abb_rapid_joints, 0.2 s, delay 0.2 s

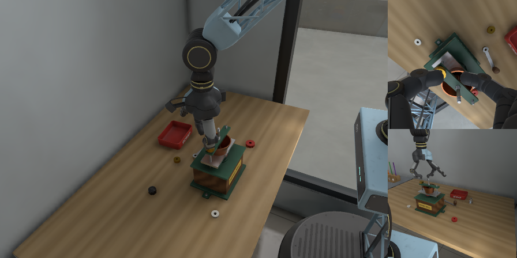R joints -24 20 -7 115 3 45 66, 605 172 210, 1 0 -100, 62 -79 1, 26, tips 0 -26 158, 30 124 157, 0 23 160, -30 124 157. Torso joints 481. Camera 366 763 767, 32 -70 -63, -93 -37 -6
MoveAbsJ [-23.6,19.6,-7.1,114.8,3.2,45.1,66.3], vmax, fine, tool0;
g_MoveTo 26.1;
Set_thumb [0.0,-26.3,158.2];
Set_index [30.3,124.4,157.0];
Set_middle [0.0,23.1,160.3];
Set_ring [-30.3,124.2,157.2];
Set_torso [481.3];

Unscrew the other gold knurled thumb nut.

MoveAbsJ [-26.8,19.3,-8.7,117.6,4.1,43.3,77.5], vmax, fine, tool0;
g_MoveTo 26.2;
Set_thumb [0.0,-26.1,158.2];
Set_index [30.3,124.0,157.5];
Set_middle [0.0,23.0,160.3];
Set_ring [-30.3,124.3,157.1];
